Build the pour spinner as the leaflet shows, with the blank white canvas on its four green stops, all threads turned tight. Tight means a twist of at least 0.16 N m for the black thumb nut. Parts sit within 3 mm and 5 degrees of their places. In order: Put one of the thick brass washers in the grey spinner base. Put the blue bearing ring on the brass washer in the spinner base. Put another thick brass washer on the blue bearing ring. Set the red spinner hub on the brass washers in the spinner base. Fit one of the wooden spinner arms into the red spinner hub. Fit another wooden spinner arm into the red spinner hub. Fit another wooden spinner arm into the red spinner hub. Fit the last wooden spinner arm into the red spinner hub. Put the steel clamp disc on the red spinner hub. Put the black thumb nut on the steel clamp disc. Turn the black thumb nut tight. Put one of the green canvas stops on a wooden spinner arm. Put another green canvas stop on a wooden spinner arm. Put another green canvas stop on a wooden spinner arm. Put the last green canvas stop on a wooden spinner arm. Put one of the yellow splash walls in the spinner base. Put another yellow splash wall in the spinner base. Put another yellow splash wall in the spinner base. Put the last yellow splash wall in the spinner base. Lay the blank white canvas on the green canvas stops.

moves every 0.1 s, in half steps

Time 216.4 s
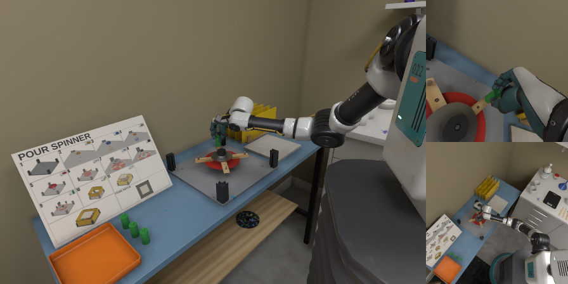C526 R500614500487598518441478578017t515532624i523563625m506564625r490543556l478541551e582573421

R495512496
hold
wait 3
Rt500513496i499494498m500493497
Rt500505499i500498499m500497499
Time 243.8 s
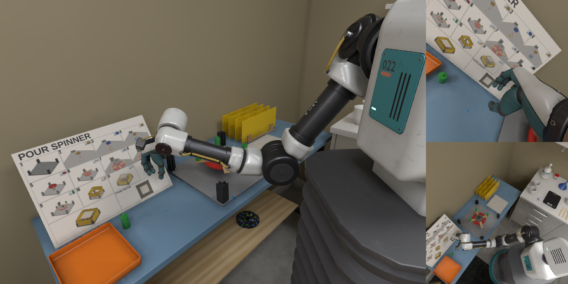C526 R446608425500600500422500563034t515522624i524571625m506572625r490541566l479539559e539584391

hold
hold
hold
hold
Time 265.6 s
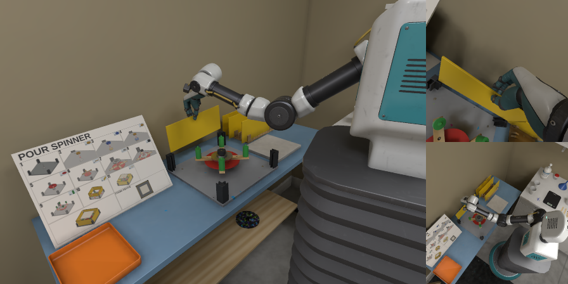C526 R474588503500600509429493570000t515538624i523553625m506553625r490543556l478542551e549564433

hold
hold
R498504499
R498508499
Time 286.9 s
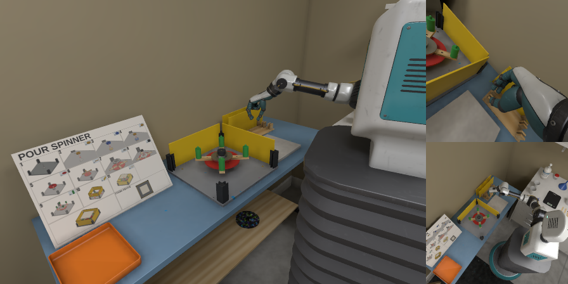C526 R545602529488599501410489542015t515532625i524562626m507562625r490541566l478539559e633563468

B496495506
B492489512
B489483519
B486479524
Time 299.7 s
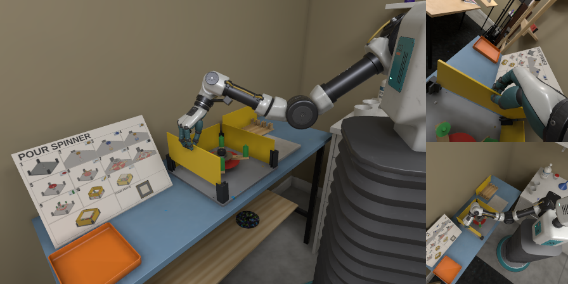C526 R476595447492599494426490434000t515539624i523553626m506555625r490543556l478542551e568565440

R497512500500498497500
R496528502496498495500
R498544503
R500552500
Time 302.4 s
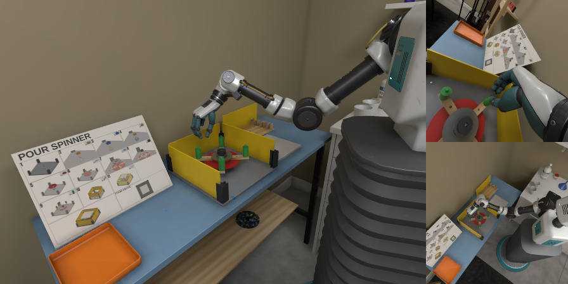C526 R487596475488599493410487459014t515532625i524562625m506561625r490540566l479539559e579573454

R546498603500534503500
R546498600500534503500
R546496600499534504500
R545498602499534504500
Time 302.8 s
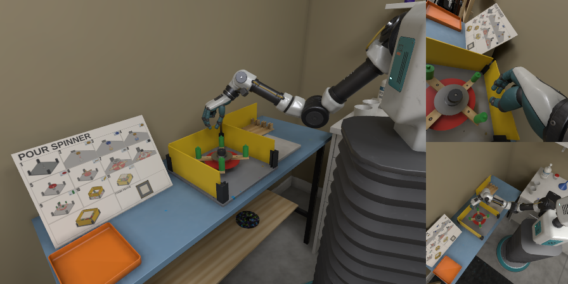C526 R496596497484599496403484483014t515532625i524562625m506561625r490540566l479539559e592576467

R545498602501534506500
R546498600502534504500
R547496601502534504500
R546496600502534504500
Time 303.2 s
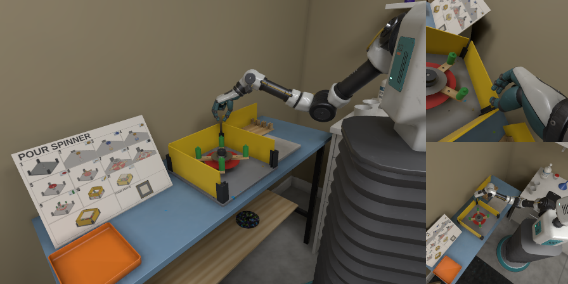C526 R506596520481598501402481507014t515532625i524562625m506561625r490540566l479539559e604575479

R546498600502534504500
R545498602502534504500
R546498600502534504500
R544496599502534504500
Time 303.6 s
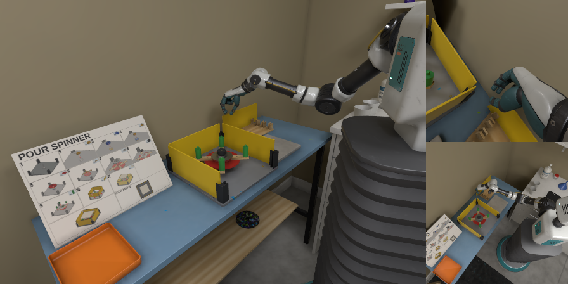C526 R514597539479598506407478528014t515532625i524562625m506561625r490540566l479539559e612571487

R544496599503534502500
R545496602503534502500
R546496600505534504500
R546498600505534504500
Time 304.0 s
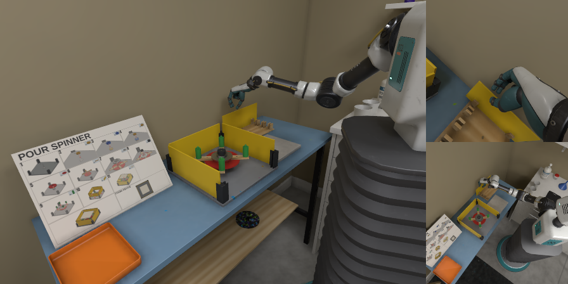C526 R525597564479597513419475553014t515532625i524562625m506561625r490540566l479539559e615566493

R544504599505534504500
R540514588503530502500
R531526572503526502500
R520526547503518502500
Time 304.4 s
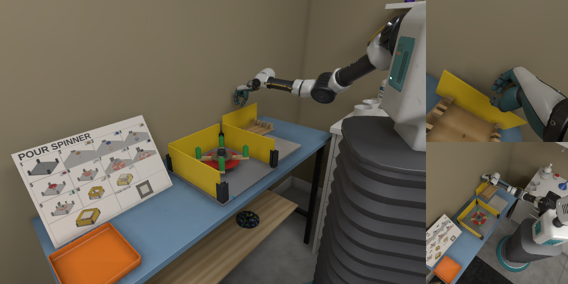C526 R532601583480596519432473568014t515532625i524562625m506561625r490540566l479539559e610561495

R510514517
hold
R502496494501500498500
hold
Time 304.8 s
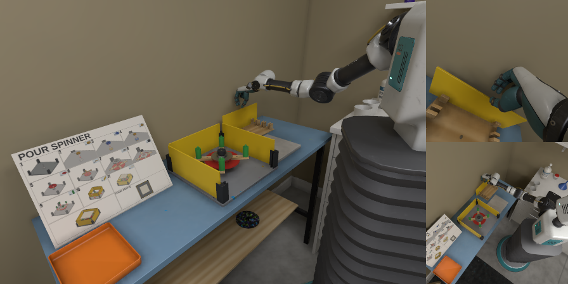C526 R533602584481596520433472569014t515532625i524562625m506561625r490540566l479539559e608561495

hold
R501514491
R503532490
R503538490
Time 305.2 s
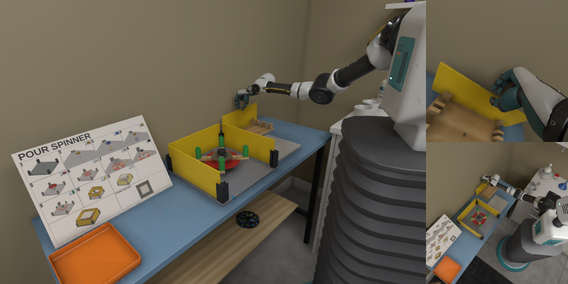C526 R533607584481596520433472569014t515532625i524562625m506561625r490540566l479539559e608562494

R502526494
R501512496
hold
R502496497
Rt500506500i500495500m500495500
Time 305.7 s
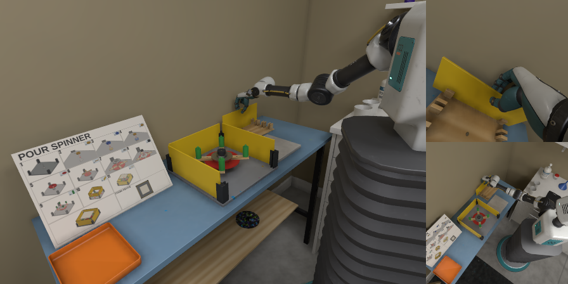C526 R533611583481596520433472569014t515532625i524562625m506561625r490540566l479539559e606562493

hold
Ri500495500m500495500
Rt500505500i500495500m500495500
Rt500505500i500495500m500495500
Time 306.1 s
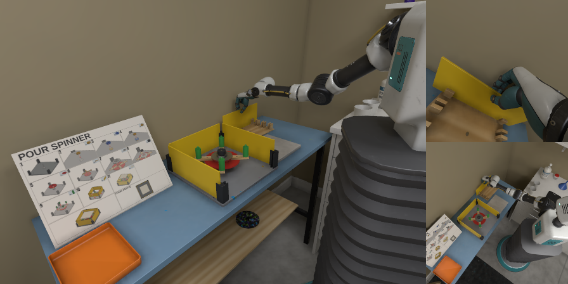C526 R533611583481596520433472569004t515538625i524556626m506556626r490540566l479539559e606562493

Rt500500499m500499500
Rt500507497i499498499m500497498
Rt501513495i499496498m500495497r500500497l500501498
Rt502517494i498495497m499494496l501500497
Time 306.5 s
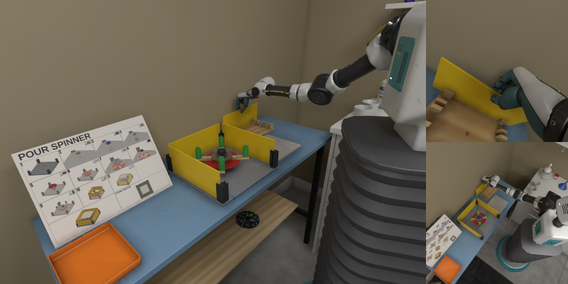C526 R533611583481596520433472569002t515538625i524555626m506555626r490540566l479539559e606562493

Ri499494497r500500497
Ri499493497m499493496r500500497l501500497
Rr500500497
Rl500500498
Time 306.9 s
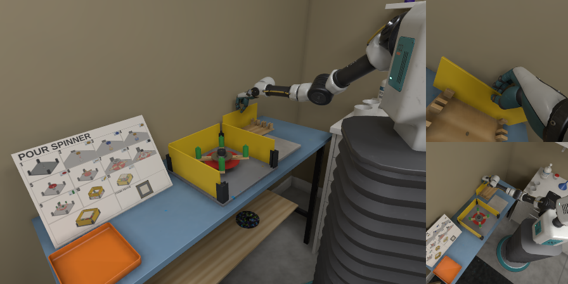C526 R533611583481596520433473569000t515539624i524555625m506555625r490540561l479539555e606562493

Rt501514495m500493497r500500497l500500498
hold
hold
R504492495r499501498l500501498
hold
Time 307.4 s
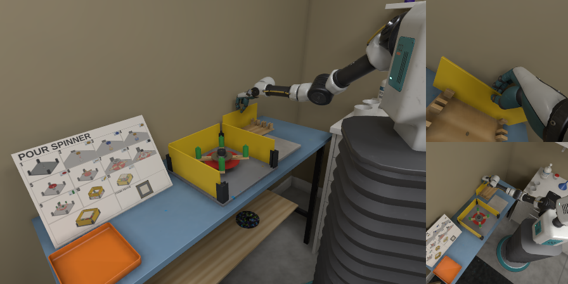C526 R533611583481596520433472569001t515539624i524555625m506555625r490540558l479539553e606562493

R502494497
Rr500501499l500501499
hold
R502480494
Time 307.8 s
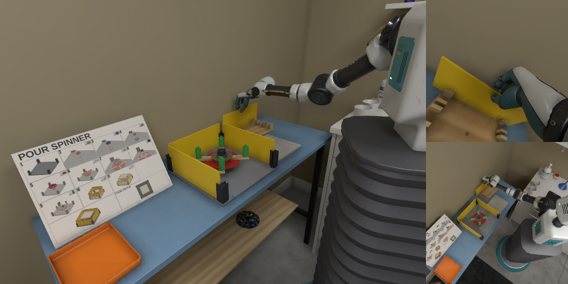C526 R533610583481596520433472569001t515539624i524555625m506555625r490541557l478541551e606562493

R504452495t502514495r500502499l500501500
R502430497
R502424497
R502442497
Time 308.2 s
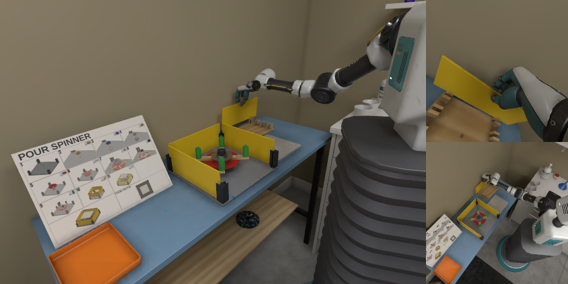C526 R533599583481596520433472569000t516539624i524555625m506555625r490543556l478542551e610561495

R501468496
hold
hold
hold
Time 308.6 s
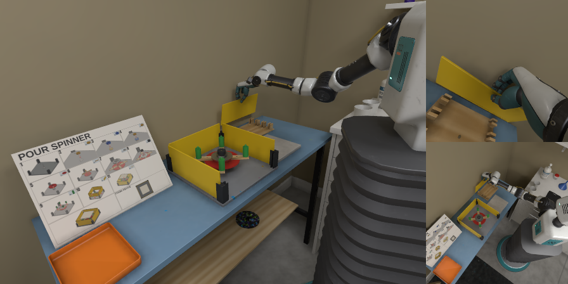C526 R533596583481596520433472569000t516539624i524555625m506554625r490543556l478542551e611561496

R502496497
hold
R502496497
hold
R502496497
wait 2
R503460490
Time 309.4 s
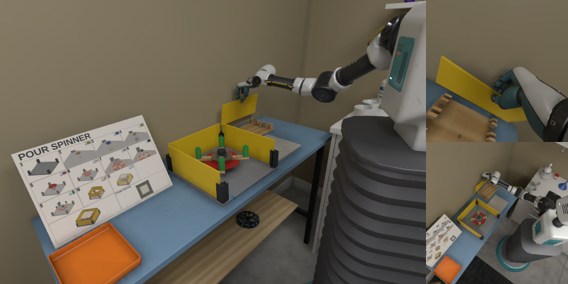C526 R533596583481596520433473569000t516539624i524555625m506554625r490543556l478542551e611561496

R504426481
R508408459500500500500
R511416434497500498500
R515434412498500496500
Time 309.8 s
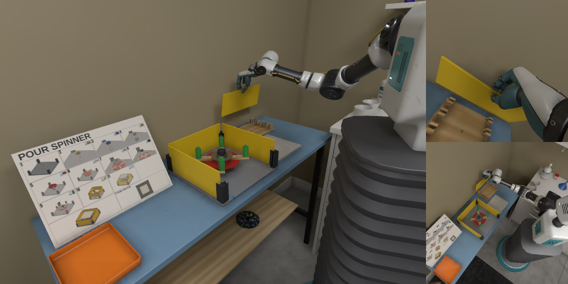C526 R535579573482596520433473569000t516539624i524555625m506554625r490543556l478542551e620559499

R516454400498500496500
R516470393498500496500
R516480393498500496500
R516484390496500495500
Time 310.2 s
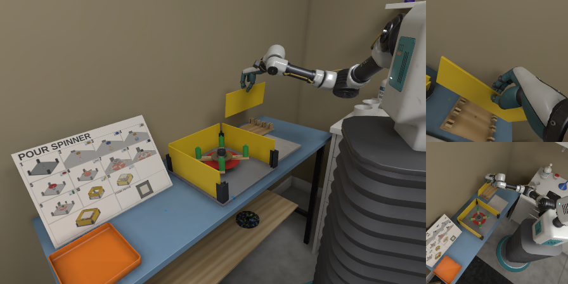C526 R538573552485597519432476569000t516539624i524555625m506554625r490543556l478542551e633559500

R515484387
R515484387498500496500
R516486390496500495500
R516486390496500495500
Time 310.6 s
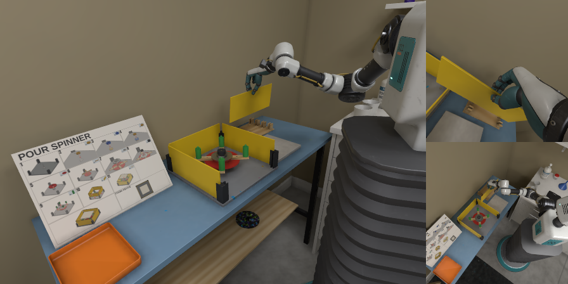C526 R542571529487598518432478570000t516539624i524555625m506554625r490543556l478542551e637564497

R515486392
R510486401498500496500
R508486417
R503492448498500496500
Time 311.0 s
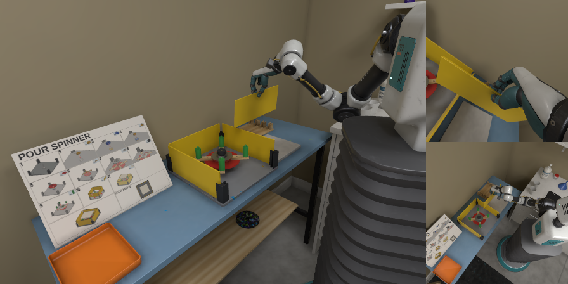C526 R545568510489598517432480570000t516539624i524555625m506554625r490543556l478542551e627578481

hold
R500498497
hold
B500501500
